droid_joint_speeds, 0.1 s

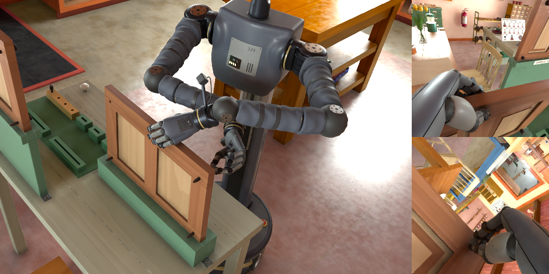R joints 75 -3 -88 88 -5 -70 -17, 613 168 351, 97 -25 0, 24 94 -25, 0, tips 15 41 124, 24 49 125, 6 47 123, -10 43 57, -22 42 52. L joints 89 34 -84 92 93 -37 52, 593 -37 380, -18 -68 -71, -94 32 -7, 18, tips 17 -37 123, 22 -70 126, 4 -69 126, -13 -68 122, -27 -67 110. Torso joints 836. Base. Camera 1399 510 1194, -69 -33 -65, -51 86 10

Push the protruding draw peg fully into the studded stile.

[0.01, 0.00, 0.01, -0.04, 0.01, 0.04, -0.01, 1.00, 0.000, 0.000, 0.000, 0.000, 0.000, 0.000, 0.000, 0.000, 0.000, 0.000, 0.000, 0.000, 0.000, 0.000, 0.000, 0.00, 0.01, 0.00, 0.01, 0.00, 0.00, 0.00, 0.96, 0.000, 0.000, 0.000, 0.000, 0.000, 0.000, 0.000, 0.000, 0.000, 0.000, 0.000, 0.000, 0.000, 0.000, 0.000, 0.000, 0.000, 0.000, 0.00]
